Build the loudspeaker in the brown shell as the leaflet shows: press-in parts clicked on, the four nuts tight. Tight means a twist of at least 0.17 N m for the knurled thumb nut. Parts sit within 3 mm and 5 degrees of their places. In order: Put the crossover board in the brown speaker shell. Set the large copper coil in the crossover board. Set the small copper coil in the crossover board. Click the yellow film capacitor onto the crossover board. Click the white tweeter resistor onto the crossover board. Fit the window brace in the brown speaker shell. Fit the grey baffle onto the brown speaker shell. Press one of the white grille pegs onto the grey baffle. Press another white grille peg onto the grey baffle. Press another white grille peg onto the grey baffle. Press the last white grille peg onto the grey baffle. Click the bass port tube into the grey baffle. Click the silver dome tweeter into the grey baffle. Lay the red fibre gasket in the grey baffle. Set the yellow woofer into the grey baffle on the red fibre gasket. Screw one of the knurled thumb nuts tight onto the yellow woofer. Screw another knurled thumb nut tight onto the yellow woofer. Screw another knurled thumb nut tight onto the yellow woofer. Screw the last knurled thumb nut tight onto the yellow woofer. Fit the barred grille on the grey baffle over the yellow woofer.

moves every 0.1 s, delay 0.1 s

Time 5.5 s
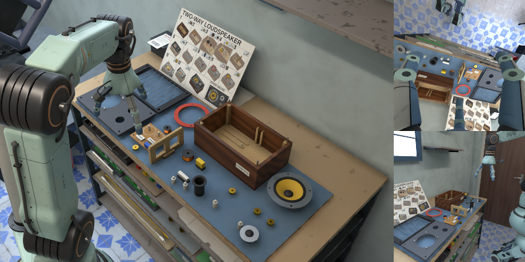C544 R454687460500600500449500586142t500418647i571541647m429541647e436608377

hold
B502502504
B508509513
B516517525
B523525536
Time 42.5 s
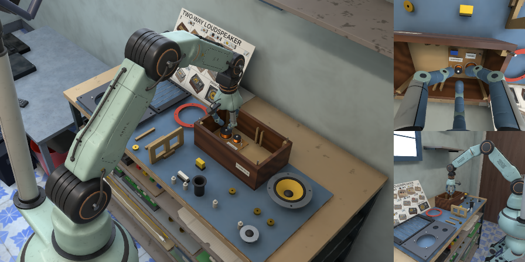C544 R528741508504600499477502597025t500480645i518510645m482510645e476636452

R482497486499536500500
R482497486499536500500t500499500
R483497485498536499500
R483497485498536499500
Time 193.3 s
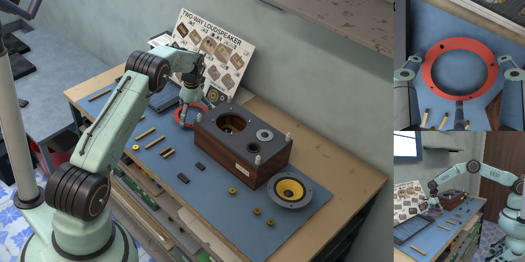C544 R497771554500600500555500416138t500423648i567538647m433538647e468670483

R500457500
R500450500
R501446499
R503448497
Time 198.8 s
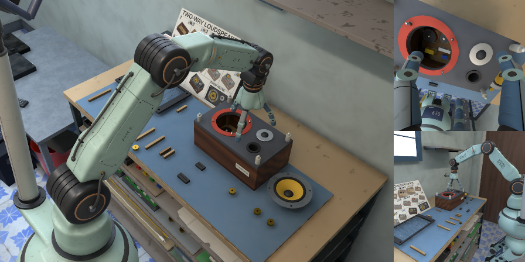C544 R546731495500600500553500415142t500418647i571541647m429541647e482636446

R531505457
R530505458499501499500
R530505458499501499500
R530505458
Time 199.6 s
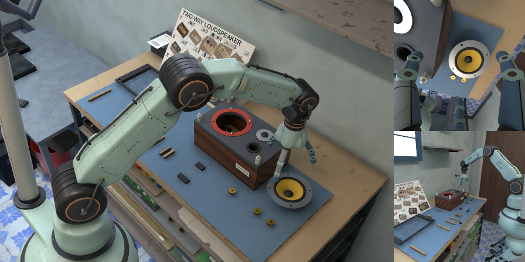C544 R572736459500600500550500414142t500418647i571541647m429541647e496640432

R510531485
R503537495
R500537499
R499530500
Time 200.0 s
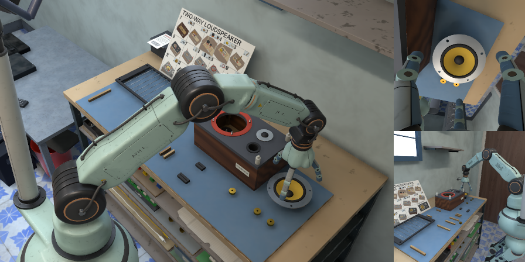C544 R576747453500600499551500414142t500418647i571541647m429541647e502647430

R500516501
R500506501
R500502500
hold
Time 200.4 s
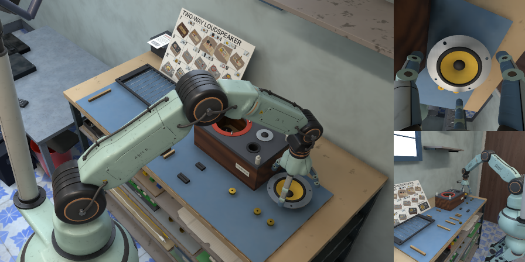C544 R576756453500600499551499414142t500418647i571541647m429541647e505651431

hold
hold
R500505501
R500510501501500500500
R500512501
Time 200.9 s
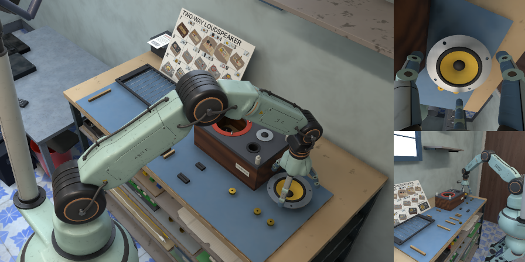C544 R576756453500600499551499414142t500418647i571541647m429541647e505651431

R500512500
R500509500
R500505500
hold
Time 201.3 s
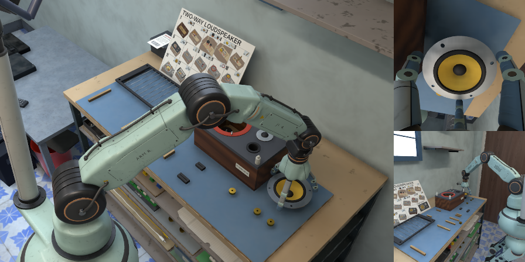C544 R576761454500600500551500414142t500418647i571541647m429541647e506653431

R500501500
Rt500505500i495497500m504498500
hold
Rt500504499i498499499
Rt500499500i499499501
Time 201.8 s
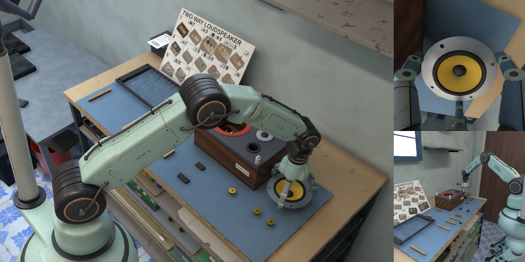C544 R577762454500600500551500414141t500422647i569540647m432539647e506654432

Rt500512504i481489506m518490505
Rt500528505i461478505m536479505
Rt500538503i448471500m550471500
hold
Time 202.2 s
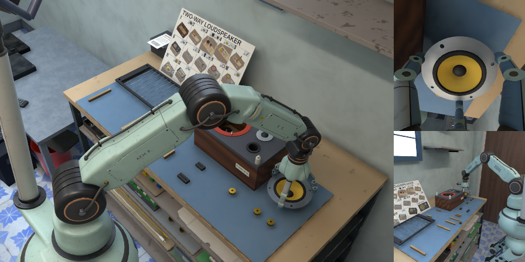C544 R577762454500600500551500414136t500425648i567538647m434537648e506654432

Rm550473499
R500500500i449471499
hold
R500498500
R500485501
R500469501
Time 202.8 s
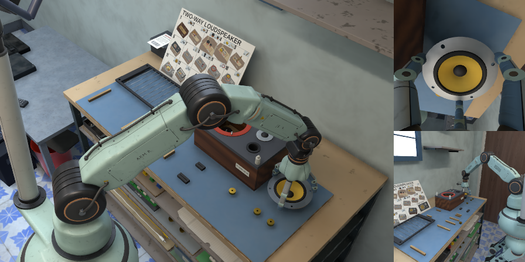C544 R576761453500600500550500414136t500425648i567538647m434538648e506654431

R500452500
R500442500i448472499
R498441505
R493447511
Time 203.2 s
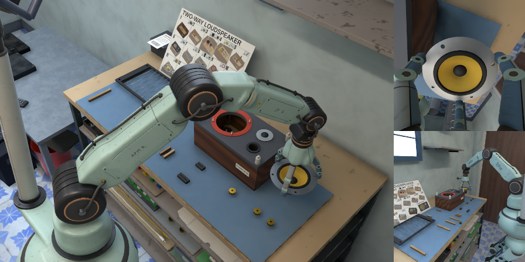C544 R576741454501600500551500414136t500425648i567538647m434538648e501646430

R485458521
R477468531500499500500
R471480539i448472499m551474499
R468487544
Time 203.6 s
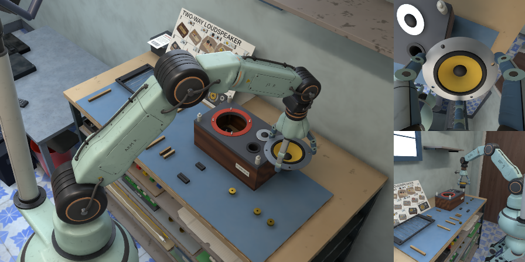C544 R569725464501600500551500414136t500425648i567539647m434538648e493638432

R467491546500499501500
R466491546
R467490546500499500500
R467490545500499500500
